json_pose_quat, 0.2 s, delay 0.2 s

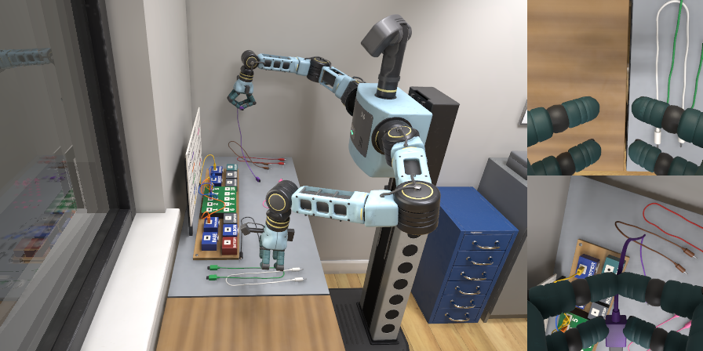R 519 -465 288, 21 -4 -98, -93 -31 -18, 0, tips 19 -3 109, 19 7 109, -19 13 108, -19 -12 108. L 439 378 137, 12 0 -99, 0 -100 0, 20, tips 19 18 109, 19 -18 109, -19 -18 109, -19 18 109. Base. Camera 524 1174 854, -7 -87 -48, -100 6 4
{"right": {"position": [0.519, -0.465, 0.288], "rotation": [0.046, -0.804, 0.586, -0.094], "gripper": 0.000, "thumb": [0.019, -0.003, 0.109], "index": [0.019, 0.007, 0.109], "middle": [-0.019, 0.013, 0.108], "ring": [-0.019, -0.012, 0.108]}, "left": {"position": [0.439, 0.378, 0.137], "rotation": [0.002, -0.998, -0.001, -0.060], "gripper": 0.020, "thumb": [0.019, 0.018, 0.109], "index": [0.019, -0.018, 0.109], "middle": [-0.019, -0.018, 0.109], "ring": [-0.019, 0.018, 0.109]}, "base": [0.000, 0.000, 0.000]}

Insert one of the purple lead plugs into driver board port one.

{"right": {"position": [0.522, -0.468, 0.365], "rotation": [0.059, -0.770, 0.622, -0.126], "thumb": [0.019, 0.009, 0.097], "index": [0.019, -0.012, 0.091], "middle": [-0.019, -0.004, 0.093], "ring": [-0.019, 0.005, 0.093]}, "left": {"position": [0.438, 0.379, 0.137], "thumb": [0.019, 0.018, 0.110]}}
